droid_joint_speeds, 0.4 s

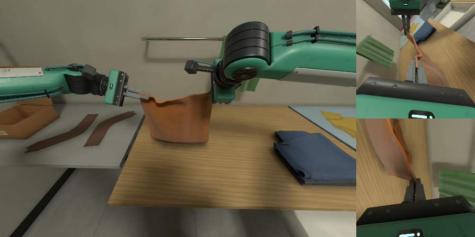R joints 125 39 -89 123 79 -89 -6, 536 -118 1101, 73 0 -69, 69 0 73, 3. L joints 136 54 -128 110 6 41 42, 534 115 1098, 6 -96 -28, -55 21 -81, 3. Torso joints 461. Base. Head 0 34. Camera 142 1 1270, 82 0 -57, 0 -100 0

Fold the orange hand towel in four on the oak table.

[0.05, -0.03, 0.13, -0.09, 0.62, -0.19, -0.04, 0.96, 0.18, 0.11, 0.03, 0.23, -0.34, 0.00, 1.11, 0.96, 0.000, 0.000, 0.000, 0.000, 0.00, 0.00]
